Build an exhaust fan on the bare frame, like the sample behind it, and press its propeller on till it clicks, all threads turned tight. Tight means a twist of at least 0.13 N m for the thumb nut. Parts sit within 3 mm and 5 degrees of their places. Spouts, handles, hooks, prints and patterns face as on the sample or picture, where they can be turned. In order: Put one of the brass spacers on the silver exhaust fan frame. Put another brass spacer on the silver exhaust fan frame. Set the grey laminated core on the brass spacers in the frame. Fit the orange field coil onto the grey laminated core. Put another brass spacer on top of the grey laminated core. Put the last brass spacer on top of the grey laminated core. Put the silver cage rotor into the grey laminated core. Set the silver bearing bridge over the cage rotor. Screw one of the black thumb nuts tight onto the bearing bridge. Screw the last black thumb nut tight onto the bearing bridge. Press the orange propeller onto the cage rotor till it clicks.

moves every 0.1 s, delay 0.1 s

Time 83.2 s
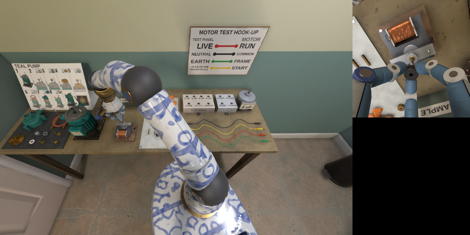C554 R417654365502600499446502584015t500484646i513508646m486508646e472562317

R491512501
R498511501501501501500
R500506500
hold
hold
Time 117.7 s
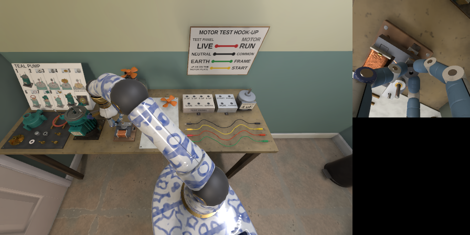C554 R413665366501600499489501599013t500485645i511509645m491509645e467568317

Rt501523486i471490480
Rt501523486i473489480
Rt501522486i474488481
R500499499500498500500t501515492i482492489m514480487
R500499499500491500500t500504498i495498498m503495498
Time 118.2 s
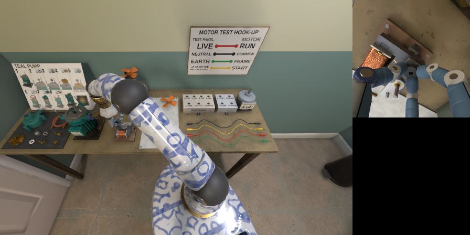C554 R412665366501600499488501599013t500485645i509511645m489508645e467568318

R501500499500484500500t500499500i500501500m499500500
R501500499500480500500t500499500i501501500m499501500
R501500499500482500500t500498500m499500500
R501500500500491500500t500498500i502501500m499500500
R500500500t500497500i503501500m498501500
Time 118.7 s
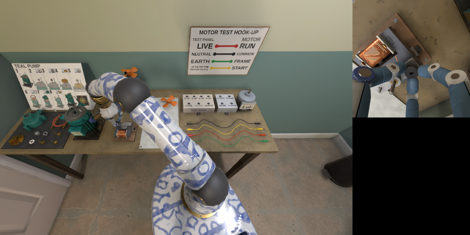C554 R413665366501600500460501592018t500483646i511514646m487510646e468568319

Rt500498500i503501499m497501499
Rt500499500m498501500
Rt500499500i503499500m497501500
Rt500498500i504498501m497500501
Rt500498501i504497502m497500501
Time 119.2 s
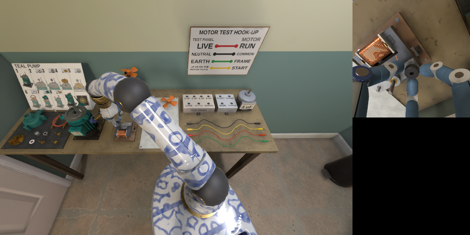C554 R413665366501600500459501591024t500480646i515514645m483511646e468568319

R501500500i504498502
Rt500499501i503499501m498500501
hold
R500500500m499500500
Rt500501500i499499500m501499500
Rt500503499i497497499m504498499
R499499500t500501500i500499500m501500500
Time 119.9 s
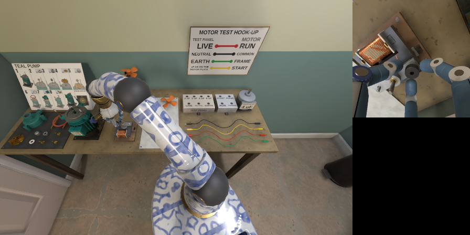C554 R413665366501600500460501591026t500479647i518511647m482510647e468568319

Rt500505500i496497500m504498500
Ri496498500m504498500
Rt500505500
Rt500502499i498499499m502499499
Rt500511494i486492492m513492492
Rt500518490i477487485m523487485
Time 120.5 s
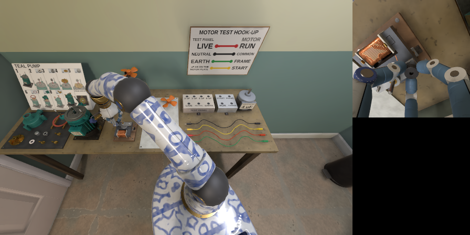C554 R412665366501600500460501591016t500484646i514508646m486508646e468568319

Rt500521488i474485481m526485481
Rt500522487i473485480m527484479
Rm527484479
Ri473486480m528484479
Rt500522487
Rt500522486i472486479m529483478
hold
R500499501500505500500
R500499501500513500500
R500499500500517500500t500523486i471486478m529483477
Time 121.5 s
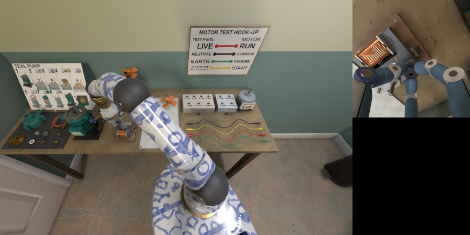C554 R412666366501600499468501595013t500486645i514505645m488508645e468568319

R500499500500518500500
R500498500500518500500i469489478m527480477
R500498500500518500500
R500499500500518500500i467492478m524478478
R499499500500518500500
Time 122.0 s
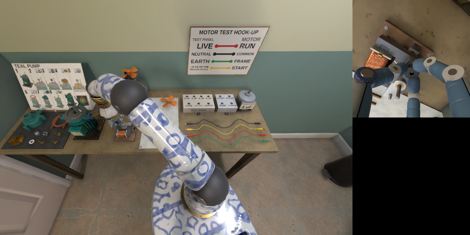C554 R413666365501600499502501600013t500486645i516502645m492511645e466568317

R499498500500515500500t500522487i466495479m521476480
R499498501501510500500t500521487i465497479m520475480
R500500500500500500500i465498479m519473479
hold
Rt501521487i464499478m518472479
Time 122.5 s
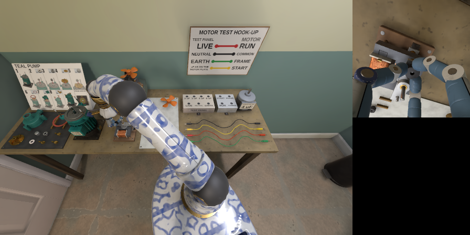C554 R413666365501600499513501599013t500486645i516501645m492512644e466568316

hold
Rt501521487i463501478m517471479
R500500500500500500500t501519489i466498480m519474480
R500500500500495500500t500509496i483498493m510489493
R500500500500488500500t500500499i501497500m500501500
R500500500500484500500t500499500i501497500m499501500
